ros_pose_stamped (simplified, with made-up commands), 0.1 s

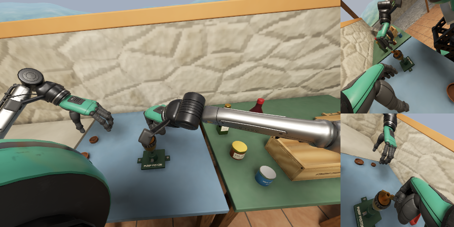R 353 299 992, 8 28 -96, 23 93 30, 0, tips 21 44 80, 17 49 125, 6 44 74, -10 40 66, -22 38 60. L 242 494 1001, 0 -1 -100, -60 80 -1, 86, tips 15 4 124, 21 -98 125, 4 -97 125, -12 -98 122, -27 -94 107. Base. Camera 134 51 1302, 64 49 -59, 56 -83 -8
right_pose: {position: {x: 0.3528, y: 0.2994, z: 0.9922}, orientation: {x: 0.122, y: 0.981, z: 0.148, w: 0.023}}
right_gripper: {position: 0.0000}
right_thumb: {thumb_x: 0.0208, thumb_y: 0.0437, thumb_z: 0.0804}
right_index: {index_x: 0.0170, index_y: 0.0490, index_z: 0.1245}
right_middle: {middle_x: 0.0061, middle_y: 0.0437, middle_z: 0.0743}
right_ring: {ring_x: -0.0099, ring_y: 0.0401, ring_z: 0.0662}
right_little: {little_x: -0.0223, little_y: 0.0384, little_z: 0.0596}
left_pose: {position: {x: 0.2420, y: 0.4941, z: 1.0010}, orientation: {x: -0.315, y: 0.949, z: -0.004, w: 0.001}}
left_gripper: {position: 0.0861}
left_thumb: {thumb_x: 0.0151, thumb_y: 0.0036, thumb_z: 0.1245}
left_index: {index_x: 0.0210, index_y: -0.0976, index_z: 0.1254}
left_middle: {middle_x: 0.0041, middle_y: -0.0974, middle_z: 0.1252}
left_ring: {ring_x: -0.0124, ring_y: -0.0981, ring_z: 0.1216}
left_little: {little_x: -0.0273, little_y: -0.0945, little_z: 0.1071}
base: {forward: 0.0000, left: 0.0000, turn_left: 0.000}

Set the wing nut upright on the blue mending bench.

right_pose: {position: {x: 0.3460, y: 0.3045, z: 1.0055}, orientation: {x: 0.122, y: 0.987, z: 0.105, w: 0.020}}
right_thumb: {thumb_x: 0.0208, thumb_y: 0.0438, thumb_z: 0.0805}
right_index: {index_x: 0.0170, index_y: 0.0475, index_z: 0.1246}
right_middle: {middle_x: 0.0065, middle_y: 0.0437, middle_z: 0.0747}
right_ring: {ring_x: -0.0100, ring_y: 0.0402, ring_z: 0.0658}
right_little: {little_x: -0.0223, little_y: 0.0385, little_z: 0.0595}
left_pose: {position: {x: 0.2419, y: 0.4942, z: 1.0010}, orientation: {x: -0.315, y: 0.949, z: -0.004, w: 0.001}}
left_gripper: {position: 0.0863}
left_thumb: {thumb_x: 0.0152, thumb_y: 0.0039, thumb_z: 0.1244}
left_index: {index_x: 0.0209, index_y: -0.0974, index_z: 0.1249}
left_middle: {middle_x: 0.0041, middle_y: -0.0976, middle_z: 0.1252}
left_ring: {ring_x: -0.0125, ring_y: -0.0977, ring_z: 0.1216}
left_little: {little_x: -0.0281, little_y: -0.0978, little_z: 0.1053}
base: {forward: -0.0001, left: -0.0001, turn_left: 0.000}
